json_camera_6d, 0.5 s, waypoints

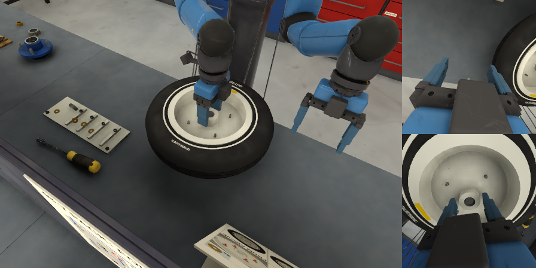R 24 -57 712, -3 63 77, -53 64 -55, 62. L 267 5 595, -16 78 61, -85 -42 32, 94. Base. Camera 638, 3 -63 -77
{"right": {"position": [0.024, -0.057, 0.712], "rotation": [0.846, 0.429, -0.317, -0.533, 0.644, -0.549], "gripper": 0.062}, "left": {"position": [0.267, 0.005, 0.595], "rotation": [-0.505, 0.470, -0.724, -0.849, -0.422, 0.318], "gripper": 0.094}, "base": [0.000, 0.000, 0.000]}

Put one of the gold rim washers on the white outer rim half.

{"right": {"position": [-0.029, -0.088, 0.689], "rotation": [0.574, 0.644, -0.506, -0.818, 0.427, -0.385], "gripper": 0.059}, "left": {"position": [0.267, 0.005, 0.595], "rotation": [-0.505, 0.470, -0.724, -0.849, -0.422, 0.318], "gripper": 0.094}, "base": [0.000, 0.000, 0.000]}
